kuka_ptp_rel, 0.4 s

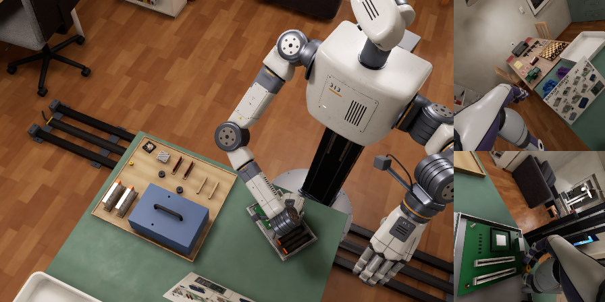R joints 49 9 -90 77 90 -98 -145, 302 7 38, -22 22 -95, -86 -51 8, 13, tips 13 32 124, 24 62 125, 6 60 125, -10 40 61, -22 40 55. L joints 109 54 -66 104 82 -102 47, 522 257 603, 0 0 -100, -100 0 0, 96, tips 15 12 123, 21 -106 124, 4 -106 125, -13 -107 122, -28 -104 102. Torso joints 783. Base. Camera 954 171 1487, -42 -30 -86, -62 79 3

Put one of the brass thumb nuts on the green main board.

R: PTP_REL {A1 0.36, A2 0.54, A3 -0.46, A4 0.28, A5 0.98, A6 0.61, A7 -0.30}
R: GRIP(0.0)
R: SET_thumb({thumb_x 0.6, thumb_y 7.2, thumb_z -3.0})
R: SET_index({index_x -1.1, index_y -2.9, index_z -0.4})
R: SET_middle({middle_x 0.0, middle_y -2.0, middle_z -1.5})
R: SET_ring({ring_x 0.1, ring_y 0.4, ring_z -3.0})
R: SET_little({little_x 0.3, little_y -0.1, little_z -2.3})
L: PTP_REL {A1 0.29, A2 -0.74, A3 -0.12, A4 -0.08, A5 -0.10, A6 -0.36, A7 0.50}
SET_base({forward 0.0, left 0.3, turn_left 0.00})
